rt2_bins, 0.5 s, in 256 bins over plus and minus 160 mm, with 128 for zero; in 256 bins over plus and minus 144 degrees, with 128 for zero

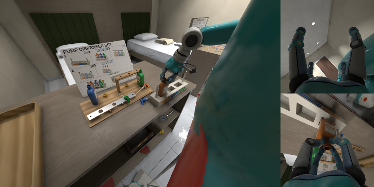R 288 -490 929, 29 7 -96, 47 86 20, 16, tips 0 -14 122, 15 0 122, 0 16 122, -15 0 122. L 228 105 1492, -71 -41 57, -59 79 -17, 126, tips 0 73 123, 73 0 123, 0 -73 123, -73 0 123. Base. Head -52 41. Camera 128 -66 1211, 47 -59 -66, -78 -62 0

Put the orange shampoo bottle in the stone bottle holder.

0 128 128 118 128 128 128 253 128 128 128 128 128 128 128 128 128 128 128 128 128 128 128 128 128 128 0 128 128 128 128 128 128 128 128 128 128 128 128 128 128 128 128 128
